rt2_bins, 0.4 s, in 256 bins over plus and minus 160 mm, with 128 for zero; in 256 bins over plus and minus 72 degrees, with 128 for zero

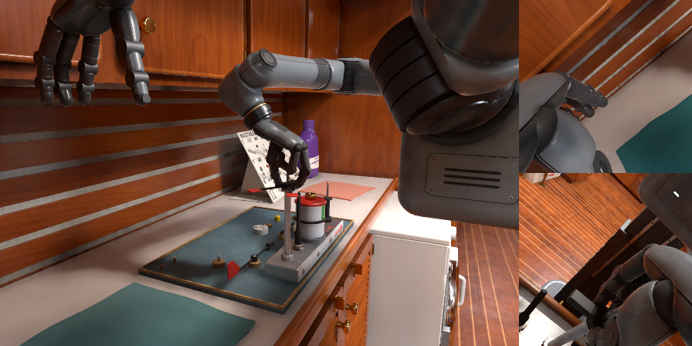R 377 -59 219, 0 0 -100, -99 -14 0, 19, tips 17 27 123, 25 64 124, 6 62 124, -14 43 57. L 428 335 398, 0 0 -100, -100 0 0, 96, tips 17 13 122, 29 -106 123, 6 -107 125, -18 -107 121. Base. Camera 48 630 390, 49 -85 -20, -87 -50 -1

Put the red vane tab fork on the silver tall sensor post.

0 128 128 128 128 128 128 190 128 116 130 128 134 129 128 135 130 128 128 128 128 128 128 128 128 128 0 128 128 128 128 128 128 128 128 128 128 128 128 128 128 128
